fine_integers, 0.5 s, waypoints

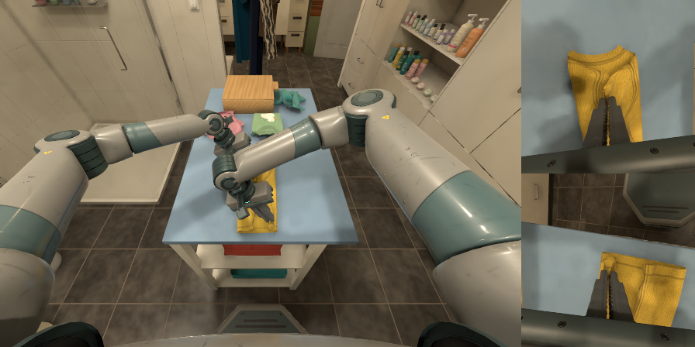R 449 -28 27, 0 -43 -90, 0 90 -43, 4. L 660 30 32, 0 -50 -87, 0 -87 50, 5. Base. Head 0 50. Camera 134 1 636, 64 0 -77, 0 -100 0
44858,-2806,2705,-48,-30645,6881,448,65979,3018,3158,26189,-47,-1,460,0,0,0,-3,8717

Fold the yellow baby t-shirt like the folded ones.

44864,-2928,2723,-52,-30631,6855,631,65997,2789,3252,26194,-49,3,678,0,-4,-5,-21,8712
